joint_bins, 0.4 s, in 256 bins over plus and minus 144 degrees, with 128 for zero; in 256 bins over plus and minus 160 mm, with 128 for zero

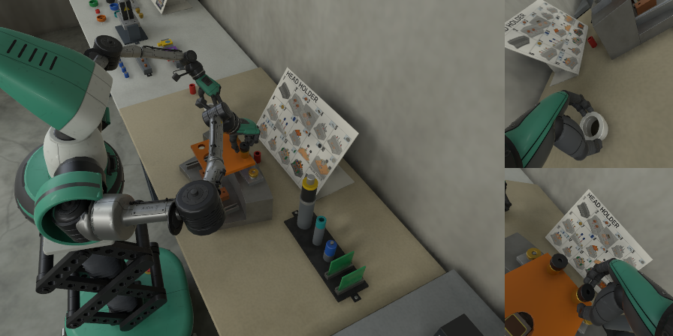R joints 110 25 -96 103 70 -65 58, 510 49 225, 0 -2 -100, 90 44 -1, 37, tips 16 21 124, 24 73 125, 7 73 125, -10 41 60, -22 40 55. L joints 92 77 -111 67 141 -54 -83, 484 501 36, 0 0 -100, -65 76 0, 50, tips 15 -15 124, 25 -79 126, 7 -80 125, -10 -43 56, -22 -42 51. Torso joints 241. Base. Camera 276 -881 1168, 18 65 -74, 96 -28 -1

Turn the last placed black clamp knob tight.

121 129 135 118 152 132 74 99 128 128 128 128 128 128 128 128 128 128 127 131 129 127 130 128 128 128 128 128 128 128 93 128 128 128 128 128 128 128 128 128 128 128 128 128 128 128 129 128 128 128
